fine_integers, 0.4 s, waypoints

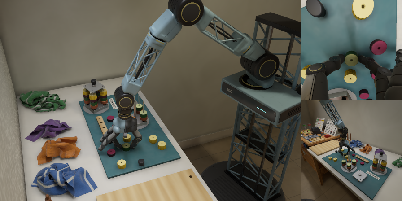R 691 -200 35, 1 -1 -100, 84 -54 1, 34, tips 0 -31 175, 30 119 162, 0 27 177, -30 120 161. Camera 1274 897 1104, -46 -70 -55, -83 55 0
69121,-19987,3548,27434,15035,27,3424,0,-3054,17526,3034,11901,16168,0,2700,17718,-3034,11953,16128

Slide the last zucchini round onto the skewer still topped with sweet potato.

68616,-20613,7697,27429,15029,34,1924,0,-2488,17390,3034,10673,16983,0,1947,17534,-3034,10717,16949
